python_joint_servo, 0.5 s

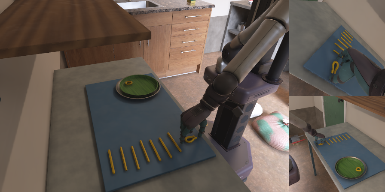R joints -77 38 -49 118 17 8 29, 465 226 28, 0 0 -100, 100 -6 0, 43, tips 15 7 124, 15 86 126, 6 44 74, -10 40 66, -21 39 60. Torso joints 554. Base. Camera 842 590 586, -36 -73 -59, -90 44 -1
arm.servo_j([-1.351, 0.655, -0.863, 2.053, 0.294, 0.133, 0.508])
arm.gripper.move(0.043)
arm.move_thumb(0.015, 0.007, 0.124)
arm.move_index(0.015, 0.086, 0.126)
arm.move_middle(0.006, 0.044, 0.074)
arm.move_ring(-0.010, 0.040, 0.066)
arm.move_little(-0.021, 0.039, 0.060)
torso.move(0.554)
base.move(0.000, 0.000, 0.000)

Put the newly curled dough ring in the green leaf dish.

arm.servo_j([-1.386, 0.671, -0.899, 2.059, 0.308, 0.152, 0.538])
arm.gripper.move(0.019)
arm.move_thumb(0.015, 0.024, 0.124)
arm.move_index(0.015, 0.070, 0.126)
arm.move_ring(-0.010, 0.040, 0.065)
